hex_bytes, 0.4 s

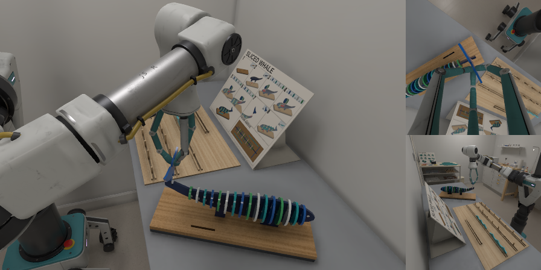R -44 399 446, -6 100 1, -37 -3 93, 1, tips 0 -6 198, 8 5 200, -4 2 199. Base. Camera 1429, 3 59 81, 100 -5 0

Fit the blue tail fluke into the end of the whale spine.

7E37F491B8058437E7F71800800800800800800800800800800800800
